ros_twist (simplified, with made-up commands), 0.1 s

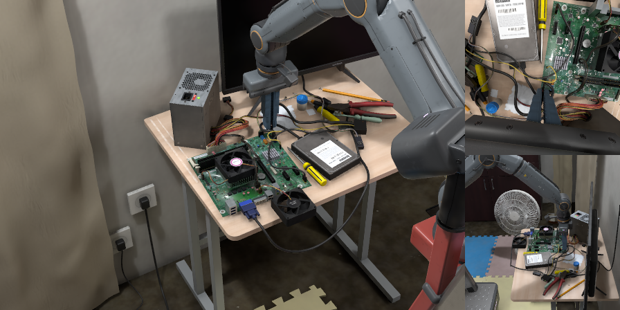R 767 41 44, 4 0 -100, 7 100 0, 6. Camera -564 814 1312, 67 -33 -67, -48 -88 -4

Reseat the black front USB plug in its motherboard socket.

twist: {linear: {x: 0.004, y: -0.001, z: 0.008}, angular: {x: 0.00, y: 0.00, z: 0.00}}
gripper: {position: 0.000}
